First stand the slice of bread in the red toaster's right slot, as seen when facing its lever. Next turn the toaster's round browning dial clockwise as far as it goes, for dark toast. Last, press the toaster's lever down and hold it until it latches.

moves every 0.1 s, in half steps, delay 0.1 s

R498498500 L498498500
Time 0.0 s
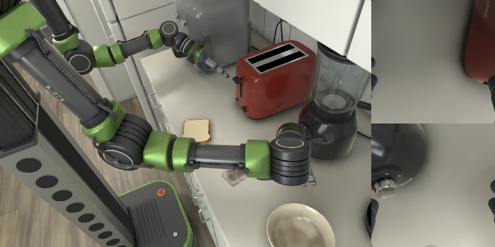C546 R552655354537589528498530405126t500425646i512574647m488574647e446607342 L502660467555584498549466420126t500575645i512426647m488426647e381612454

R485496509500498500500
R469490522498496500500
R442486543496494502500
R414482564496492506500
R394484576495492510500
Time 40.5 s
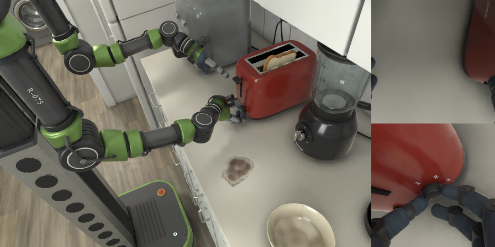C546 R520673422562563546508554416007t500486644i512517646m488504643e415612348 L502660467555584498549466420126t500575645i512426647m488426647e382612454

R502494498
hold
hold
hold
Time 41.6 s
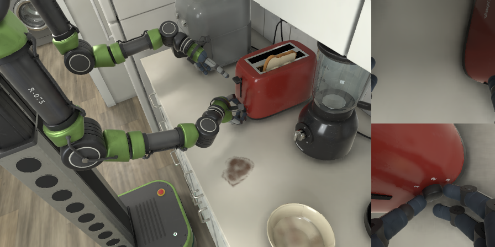C546 R520672422559562552505561421013t500483645i512520646m488507643e416612349 L502660467555584498549466420126t500575645i512426647m488426647e381612454

Rt500489500i500505500m500514503
Rt500488501i500501500m500511502
R500498500t500490502m500507502
Rt500492502
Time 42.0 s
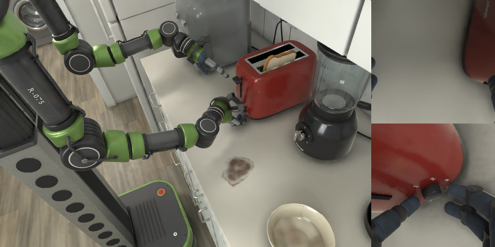C546 R520672421559562552505562421031t500475644i512525646m488521645e416612349 L502660467555584498549466420126t500575645i512426647m488426647e381612454

hold
Rm500501500
R500498502m500501500
R494496500498500500500t500495502
R476488493494500498500
R457474488484498493500
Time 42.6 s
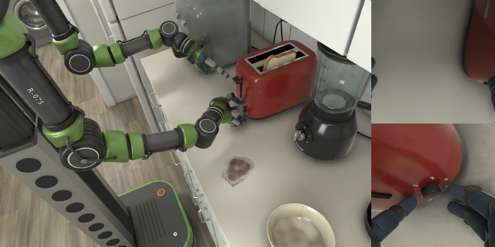C546 R520672421559562552505561421035t500471646i512524646m488524647e415612349 L502660467555584498549466420126t500575645i512426647m488426647e381612454

R447454485475496489500t500501500
R449430485465494482500t500504499
R462412490457494480500t500505499
R474402495453494477500t500504499
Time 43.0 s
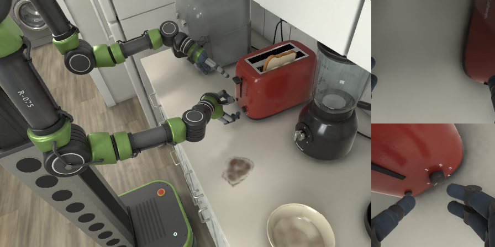C546 R513665419561565545511549414036t500471646i512524646m488524647e407612345 L502660467555584498549466420126t500575645i512426647m488426647e381612454

R486396497453494477500
R488394497453494477500
R490394497451494477500
R494400498453496477500
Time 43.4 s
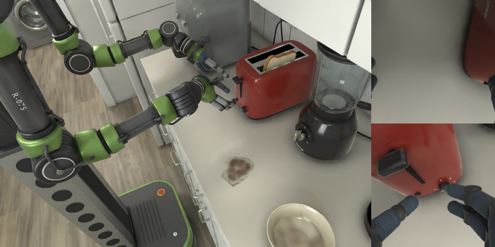C546 R510649419568567530519524405033t500474645i512524646m488524647e402611340 L502660467555584498549466420126t500575645i512426647m488426647e381612454

R516412505461498482500
R537430512471500486500
R549454517
R547474517
